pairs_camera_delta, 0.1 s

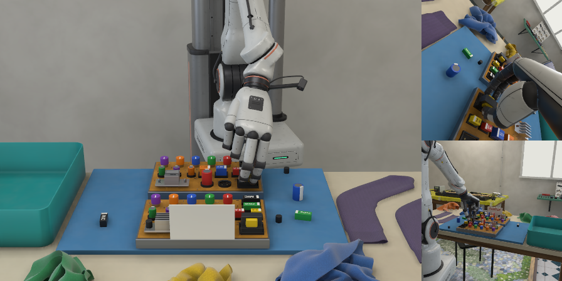R 90 74 1468, -19 91 36, -5 36 -93, 25, tips 20 42 176, 33 88 178, 8 89 177, -14 61 79, -31 59 72. Base. Camera 684, -1 -93 -37

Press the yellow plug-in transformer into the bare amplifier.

position x=-1 y=+4 z=+4 rotation rx=+0.6 ry=+0.0 rz=-0.1 grip=-15 thumb thumb_x=+2 thumb_y=+19 thumb_z=-5 index index_x=-1 index_y=-10 index_z=-3 middle middle_x=+0 middle_y=-9 middle_z=-3 ring ring_x=-1 ring_y=+0 ring_z=+0 little little_x=+1 little_y=-1 little_z=+1 | base forward=+0 left=+0 turn_left=+0.0
